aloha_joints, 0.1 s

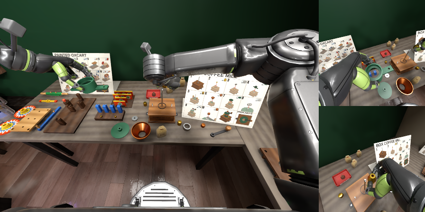R joints 112 12 -104 99 -113 96 -25, 533 -22 250, 43 23 -87, 49 -87 1, 13, tips 18 26 108, 17 64 109, 6 45 63, -10 42 56, -22 42 51. L joints 110 80 -85 110 104 -66 41, 445 291 323, -1 -49 -87, -100 2 0, 52, tips 15 -12 124, 24 -80 125, 6 -80 125, -10 -43 56, -22 -42 51. Torso joints 370. Base. Head 0 47. Camera 96 4 559, 69 0 -72, 0 -100 0
[1.912, 1.403, -1.481, 1.926, 1.810, -1.148, 0.722, 0.55, 0.015, -0.012, 0.124, 0.024, -0.080, 0.125, 0.006, -0.080, 0.125, -0.010, -0.043, 0.056, -0.022, -0.042, 0.051, 1.955, 0.217, -1.807, 1.735, -1.967, 1.680, -0.436, 0.14, 0.018, 0.026, 0.108, 0.017, 0.064, 0.109, 0.006, 0.045, 0.063, -0.010, 0.042, 0.056, -0.022, 0.042, 0.051, 0.370, 0.000, 0.000, 0.000, 0.004, 0.813]

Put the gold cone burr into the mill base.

[1.914, 1.401, -1.480, 1.925, 1.810, -1.149, 0.722, 0.39, 0.018, -0.041, 0.118, 0.023, -0.064, 0.123, 0.006, -0.067, 0.123, -0.010, -0.043, 0.056, -0.021, -0.042, 0.051, 1.955, 0.218, -1.807, 1.734, -1.967, 1.679, -0.438, 0.00, 0.018, 0.036, 0.102, 0.020, 0.051, 0.102, 0.006, 0.045, 0.063, -0.010, 0.043, 0.056, -0.021, 0.041, 0.052, 0.370, -0.001, 0.000, -0.001, 0.004, 0.813]
